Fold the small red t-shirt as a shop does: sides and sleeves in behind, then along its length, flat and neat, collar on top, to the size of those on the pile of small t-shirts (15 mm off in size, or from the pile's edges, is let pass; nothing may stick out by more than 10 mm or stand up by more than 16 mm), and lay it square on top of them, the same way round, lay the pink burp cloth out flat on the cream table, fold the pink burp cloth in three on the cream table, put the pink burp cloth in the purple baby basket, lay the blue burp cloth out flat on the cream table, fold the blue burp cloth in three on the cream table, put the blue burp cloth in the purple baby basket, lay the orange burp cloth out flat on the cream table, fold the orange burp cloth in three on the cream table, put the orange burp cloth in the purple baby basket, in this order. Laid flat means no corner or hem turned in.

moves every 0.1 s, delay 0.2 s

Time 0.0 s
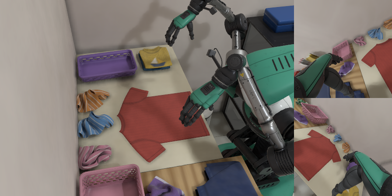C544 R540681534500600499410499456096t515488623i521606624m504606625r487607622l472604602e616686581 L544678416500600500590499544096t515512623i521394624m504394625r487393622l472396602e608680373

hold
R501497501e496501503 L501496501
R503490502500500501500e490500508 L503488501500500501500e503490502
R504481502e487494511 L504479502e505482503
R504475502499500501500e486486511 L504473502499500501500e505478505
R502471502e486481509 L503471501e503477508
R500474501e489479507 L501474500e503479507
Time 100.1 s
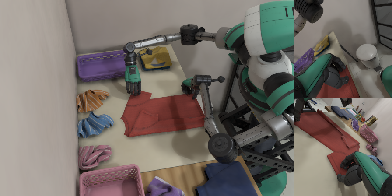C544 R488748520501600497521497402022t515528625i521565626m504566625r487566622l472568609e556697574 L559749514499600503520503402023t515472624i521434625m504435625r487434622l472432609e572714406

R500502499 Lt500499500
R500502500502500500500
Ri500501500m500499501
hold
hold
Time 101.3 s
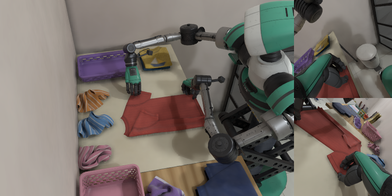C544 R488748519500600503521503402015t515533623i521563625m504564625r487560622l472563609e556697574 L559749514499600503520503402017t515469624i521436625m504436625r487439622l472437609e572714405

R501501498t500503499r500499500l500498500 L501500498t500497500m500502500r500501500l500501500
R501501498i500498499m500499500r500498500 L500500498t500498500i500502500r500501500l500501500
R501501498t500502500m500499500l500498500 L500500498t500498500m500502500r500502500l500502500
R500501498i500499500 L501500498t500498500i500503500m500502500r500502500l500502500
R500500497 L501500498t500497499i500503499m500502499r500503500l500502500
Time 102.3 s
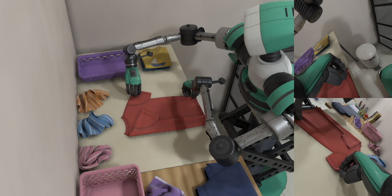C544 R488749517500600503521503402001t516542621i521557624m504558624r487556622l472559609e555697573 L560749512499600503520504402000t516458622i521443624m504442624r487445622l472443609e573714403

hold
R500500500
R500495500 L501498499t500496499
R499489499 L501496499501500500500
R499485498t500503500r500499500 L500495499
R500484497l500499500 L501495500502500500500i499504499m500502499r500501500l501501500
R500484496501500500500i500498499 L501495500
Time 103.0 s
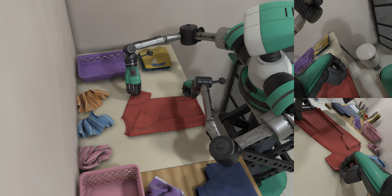C544 R488747517500600503521503402000t516542621i521557624m504558624r487556622l473558609e555696573 L560748511499600504520504402000t516458622i521443624m504443624r487446622l472444609e573714403

R500484495502500500500t500503499i500497499m500499500r500499500 L501495499501500500500
R502484492503500501500l500499500 L500494498502500500500
R502483489504500501500e496490498 L500494498503500501500t501496499
R503483488504500501500t500503499 L501494497503500501500
R503483486504500500500 L502495495504500501500
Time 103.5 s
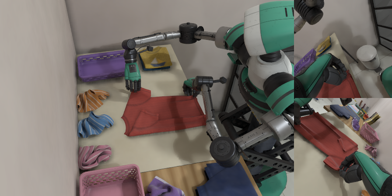C544 R488738515499600505521505402000t516543622i521557624m504557624r487555622l473557609e554694573 L560745511499600507520507402000t515458622i520443625m504444624r487447622l473445609e573714401

R503485484504500500500 L502495494504500501500
R503486482504500501500 L501495494504500501500t501495499
R504487481504500501500 L501495494505500500500
R504488480504500501500i500496499 L502496494505500500500i500505499r500501500l500501500
R504490479504500501500 L502496493504500501500t501495498m500502500
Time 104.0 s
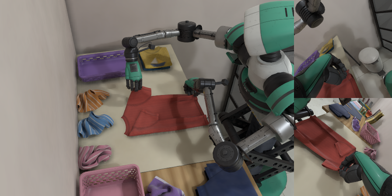C544 R490730507498599513520513403000t516543622i521557624m504557624r487554622l473556609e551690570 L561743509496599514520514403000t515457622i520443625m504444624r487447622l473445609e575715397

R504492480503500500500m500499501 L501497493504500501500
R504494480503500500500r500499500 L501498493504500501500i500505498m501503500r500501500l500501500
R504495481503500501500i499496499m500499500l500499500 L502498494504500501500t501494498i500505498
R504497481503500501500t501504499 L502499494504500500500r500501500
R503498482503500501500 L502500494504500500500m500502499
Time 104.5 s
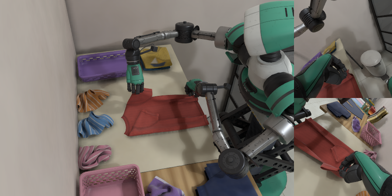C544 R492725497497598520520520404000t516543622i521557624m504556624r487554622l473556609e547688564 L561741506495597522520522405000t516458623i521444625m504445625r487448622l473446609e580717390

R503499484503500500500i500496499m500499500r500499500e495495489 L501500495503500501500
R503500485503500500500l500499500 L501500495503500501500
R503500485502500501500t501505498 L501500495503500500500
R503501486502500501500i500495498 L501500495503500500500
R502500492
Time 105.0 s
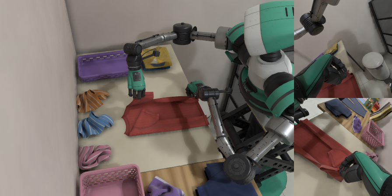C544 R494724488496597525520526405000t515543622i521557625m504555624r487553622l473555609e544686558 L562741503494596528519529406000t516458623i521444625m504446625r487449622l473447609e584717385

hold
hold
Rt501504499
Ri499495499
hold
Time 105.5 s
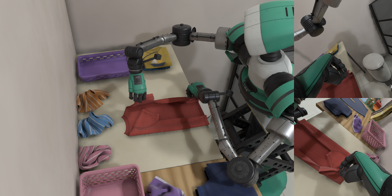C544 R494725484495596527519528406000t515544622i521556625m504555624r487553622l473554609e543686555 L562741502494595531519531407000t516458623i521444625m504446625r487449622l473447609e586718383

Rm500499500r500499500
Rt502505498l500499500
hold
Rt501504499i500497499m500499500r500499500
hold
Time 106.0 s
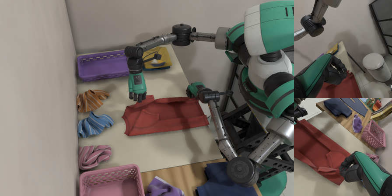C544 R494725484495596527520527406000t515545622i521554625m504554624r487552622l472554609e543686555 L562741502494595530519531407000t516458623i521444625m504446625r487449622l473447609e586718383

Rt500497503i500497501m500497501r500495500l500495500
Rt500498503r500499500l500499500
Rt500498502m500499501r500501500
Rt501504498i500495498m500498499
Rt501508497i500494498m500497499l500501500
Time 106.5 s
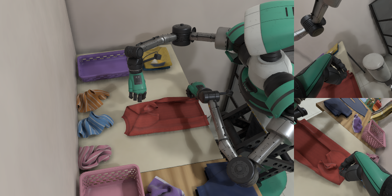C544 R494725484495596527519527406000t514543624i521554626m504552625r487549622l472551609e543686555 L562741502494595530519531407000t516458623i521444625m504446625r487449622l473447609e586718383

Rt502512495i499492497m500496498
hold
Rt502511496
R501501499t502509497
R503504498498499500500t502505498i500496498m500500499r500502500l500502500
R505507497496499499500t501498500i500500499m500503500r500504500l500504500
R505509497496499499500t501491501i500506500m500507501r500507500l500507500
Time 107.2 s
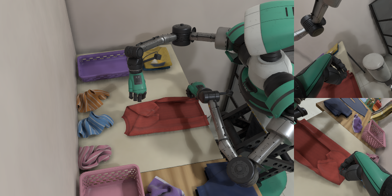C544 R494725484495596527519527406000t514544624i521552626m504551625r487551622l472553609e543686555 L562741502494595530519531407000t516458623i521444625m504446625r487449622l473447609e586718383

R506511497496499499500t501494501i500503500m500504501r500504500l500504500
R506512496495500499500t501491500i500507500m500507500r500506500l500507500
R506514496494500499500t500496500i500503500m500503500r500502500l500503500
R506514497494499499500t500493500i500507500m500507500r500507500l500507500
R507515496494499499500t500497500i500503500m500503500r500503500l500503500
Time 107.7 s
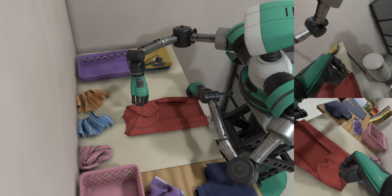C544 R497730482496598520521520404005t515537624i521557626m504557625r487558622l472560609e545690558 L562741502494595530519531407000t516458623i521444625m504446625r487449622l473447609e586718383

R506515496494499499500t500493500i500506500m500506500r500507500l500507500
R506515496494499498500t500497500i500502500m500502500r500502500l500502500
R506515496495499499500t500495500i500505500m500505500r500505500l500505500
R505514496496500499500e503505504
R504513496t500497500
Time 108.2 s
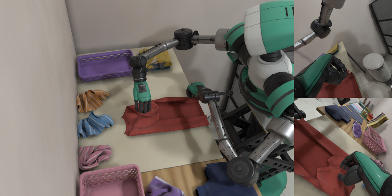C544 R501738480499600509524509403021t515529624i521565625m504565625r487566622l472568609e548696561 L562741502494595530519531407000t516458623i521444625m504446625r487449622l473447609e586718383

R504512496
R503512498
R501509500
R500505500
hold
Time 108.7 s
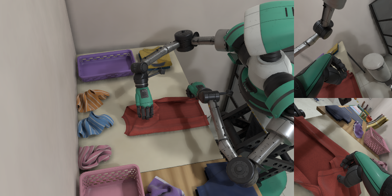C544 R503745478500600505524505403028t515525624i521568625m504568625r487569622l472571609e549699562 L562741502494595530519531407000t516458623i521444625m504446625r487449622l473447609e585718383

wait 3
Rt500502500i500498500m500498500r500498500l500498500
Rt501505499i500497499r500494500l500494500
R501500498t501511498i500494499m500497499
R501500497t501514497i500493499m500497499r500495500l501495500
R501500497i500494499
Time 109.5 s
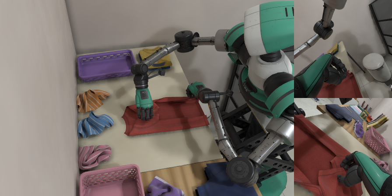C544 R503747478500600505524505403024t515527624i521567625m504567625r487566622l472568609e549699561 L562741502494595530519531407000t516458623i521444625m504446625r487449622l473447609e585718383

R500499497t500507498i500496499m500497500r500498500l500498500
R500499497t500504499i500497499m500497500r500497500l500497500
Rt500503499i500497499
R501500498t500503500m500497500r500497500l500498500
R501500497i500498500l500498500
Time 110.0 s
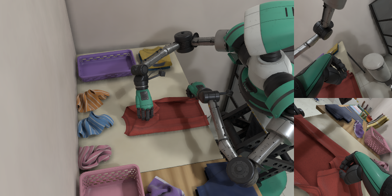C544 R503747476500600505524505403004t516542621i521559624m504562624r487561622l472563609e548699560 L562741502494595530519531407000t516458623i521444625m504446625r487449622l473447609e585718383

R501500497t500502500
R500499498t500503499i500497500m500498499r500498500l500498500
R500499498i499496499m500498499r500498500l500498500
Rt500503499l500498500
R501500499m500498500r500498500
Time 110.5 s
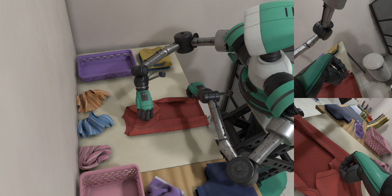C544 R503747475500600505524505403000t516544621i521557624m504559624r487557622l472559609e548699560 L562741502494595530519531407000t516458623i521444625m504446625r487449622l473447609e585718383

Rl500499500
Rt501503499
R500499500l500499500
R500496501499500500500i500497499
R500494502497500500500
R500494503497500500500
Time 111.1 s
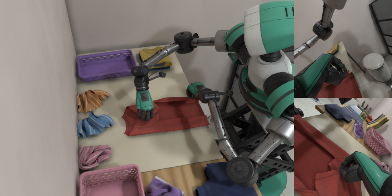C544 R503747474500600505524505403000t515545621i520555623m504557624r487555622l472557609e548700559 L562741502494595530519531407000t516458623i521444625m504446625r487449622l473447609e585718383

R499495504497500499500m500499500r500499500
R499497506
R498499507
R498499508l500499500
R498499510i500496499
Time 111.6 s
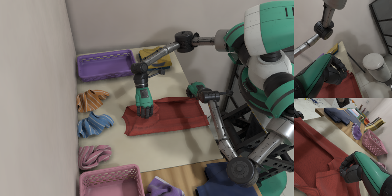C544 R503744476500600501524500403000t515545621i520555624m504556624r487554622l472556609e549700562 L562741502494595530519531407000t516458623i521444625m504446625r487449622l473447609e586718383

R498500510
R499501508t501504499
R499504506
R499506504
R500506503m500499500r500499500
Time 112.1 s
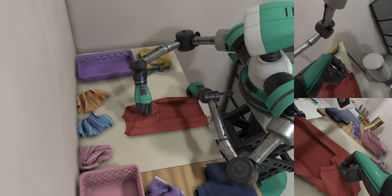C544 R502745481501600500524500403000t515545621i521555624m504556624r487554622l472555609e550699564 L562741502494595530519531407000t516458623i521444625m504446625r487449622l473447609e586718383

R501505501
R500503500t500493503i500502501m500501501r500497500l500497500
R500502500t500495503i500499501m500498501r500494500l500495500
Rt500497503m500498502l501494500
Rt500501501i500498501m500497501
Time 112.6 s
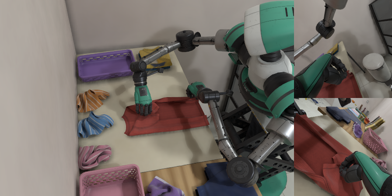C544 R502747482500600500524500403000t515544622i521555624m504555624r487552622l472555609e551700564 L562741502494595530519531407000t516458623i521444625m504446625r487449622l473447609e586718383

Rt500503501i500497501m500496501
Rt500505500i500496500m500495500
R500501501500500500500t500505500i500494499m500495500
Rt500504498i500496499m500499499
R500502500t501510497i500493498m501498499
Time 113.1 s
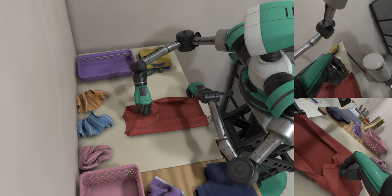C544 R502747482500600500524500403000t515542625i521553626m504550626r487547622l473549609e551700564 L562741502494595530519531407000t516458623i521444625m504446625r487449622l473447609e586718383

R500503500t501516494i499490496m501496498
Rt502518494i499490496
hold
hold
hold
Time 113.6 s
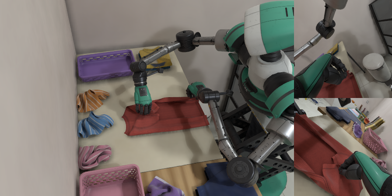C544 R502747482500600500524500403000t514545625i521551626m504547625r487547622l473549609e551701564 L562741502494595530519531407000t516458623i521444625m504446625r487449622l473447609e586718383

R500503498
R500503496
R499502493i499490496
R498503492
R498503491
R499502492
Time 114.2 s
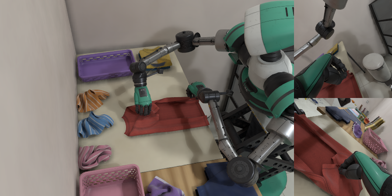C544 R501747480500600500524500403000t514545625i522551626m504548625r487547622l473549609e550701563 L562741502494595530519531407000t516458623i521444625m504446625r487449622l473447609e585718383

R499503492
R499503493
hold
hold
hold
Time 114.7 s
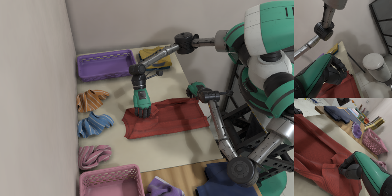C544 R501747476500600500524500403000t515545625i522551626m504548625r487547622l473549609e549701560 L562741502494595530519531407000t516458623i521444625m504446625r487449622l473447609e585718383

R500500500
R500497500t502515494
R500495499t502509496i499494498m500500499r500502500l499502500e499495501
R500493500t501502499i499497499m500502500r500504500l499504500
R500491501t500491500i499505499m500511501r501505498l500509500
R500490502t500496500i499502500m500504500r500504500l500504500
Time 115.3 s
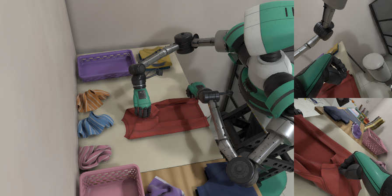C544 R501746476501600500524500403000t515545624i522552626m504548625r487547622l473549609e548700560 L562741502494595530519531407000t516458623i521444625m504446625r487449622l473447609e585718383

R499490502t500492500i500506500m500507500r500508500l500505500
R499490503t500497500i500501500m500501500r500505501l500503500
R500491503t500493500i500506499m500507500r500509500l500508500
R500492502t500498500i500501499m500502500r500503500l500504500
R500493502t500494500i500507500m500506500r500507500l500507500
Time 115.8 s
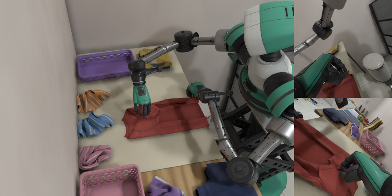C544 R500741477500600500524500403004t515537624i521557626m504557625r488556621l472557609e548698561 L562741502494595530519531407000t516458623i521444625m504446625r487449622l473447609e586718383

R500494502t500490500i500510500m500510500r500510500l500509500
R500496502r500509500
Rl500506500
hold
hold
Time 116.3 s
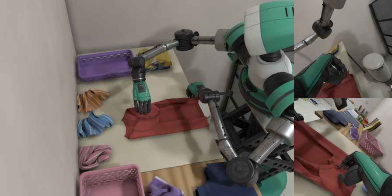C544 R500738478500600500524500403026t514527624i521567625m504568625r488568621l472569609e548697562 L562741502494595530519531407000t516458623i521444625m504446625r487449622l473447609e586718383

R501502497i500501500
R502503495501501500500t501499500m500501500r500501500l500501500
R503504495502501500500
R503504495502501501500t500498500i500501500m500501500r500501500l500501500
R503506495502501501500r500501500
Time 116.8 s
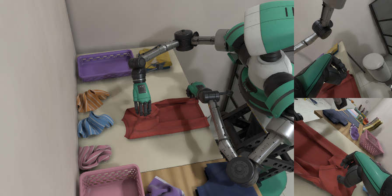C544 R501739477500600501523501403031t515524624i521570625m504570625r488570622l472572609e548697561 L562741502494595530519531407000t516458623i521444625m504446625r487449622l473447609e586718383

R503507496502502500500i500501500m500501500l500501500
R502507497502502500500
R501506499
R500506500
R500507500
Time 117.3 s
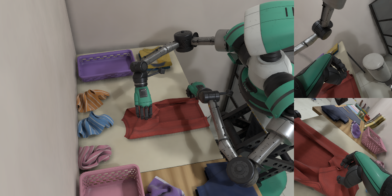C544 R502742475500600505521505402033t515523624i521571625m504571625r488571622l472573609e548698560 L562741502494595530519531407000t516458623i521444625m504446625r487449622l473447609e586718383

R500507500
R501505500
R501503500
hold
R500500500
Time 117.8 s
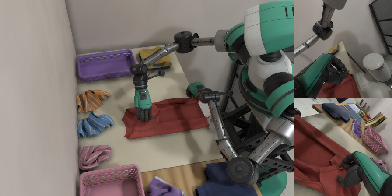C544 R502745475500600505520505402033t515523624i521571625m504571625r488572622l472573609e548699560 L562741502494595530519531407000t516458623i521444625m504446625r487449622l473447609e586718383

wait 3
Rt500503500i500498500m500497500r500498500l501498500
R500499499t500504500i500499500m500499500r500494500l501494500
R501499498t501508498i500496499m500498499
R501500497t500503500i500496500m500496500r500497500l500497500
R501500497t500501500i500499500m500499500r500498500l500498500
R501500497t500504500i500498500m500499500r500498500l500498500
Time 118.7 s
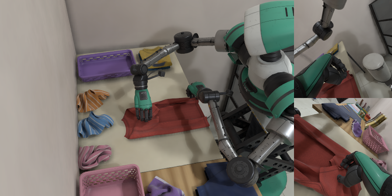C544 R502746475500600505520505402027t515527624i521569625m504570625r488567622l473569609e548699559 L562741502494595530519531407000t516458623i521444625m504446625r487449622l473447609e586718383

Rt500502500i500497500m500496500r500495500l500495500
R501500497t500503500
R500499497t500502500i500495500m500494500r500495500l500495500
R500499497m500495500r500496500l500496500
R501500498t500502500i500496500m500495500r500495500l500494500
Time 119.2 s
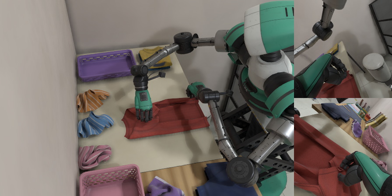C544 R502746473500600505521505402019t515531624i521564625m504565625r488562622l473564609e548700559 L562741502494595530519531407000t516458623i521444625m504446625r487449622l473447609e586718383

R501500498t499502500i500496500m500495500r500495500l500494500
R501500498t499503500i500496500m500495500r500495500l500494500
Ri500496500m500495500r500495500l500494500
Rt500503500i500496500m500495500r500495500l500494500
Rt500503500i500496500m500495500r500495500
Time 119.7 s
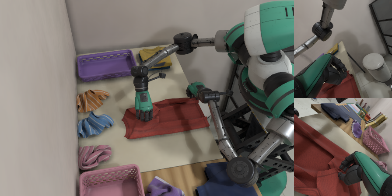C544 R502746472500600505520505402008t515534624i521558625m504557625r488555622l472555610e547700558 L562741502494595530519531407000t516458623i521444625m504446625r487449622l473447609e586718383

Rt500503500i500496500m500495500r500495500
Rt500504501i500496500m500495500
Ri500495500m500496500
Rt500506500i500495499
Rt500509499i500494498
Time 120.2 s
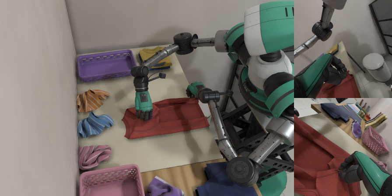C544 R503746472500600505521505402000t515537625i521553626m504550626r487547622l472549610e547700558 L562741502494595530519531407000t516458623i521444625m504446625r487449622l473447609e586718383

Rt500508499i500497499
Rt501511496i499494498m500496498
Rt501516494i498490497m500494497
Rt502519492i498488495m501493496
hold
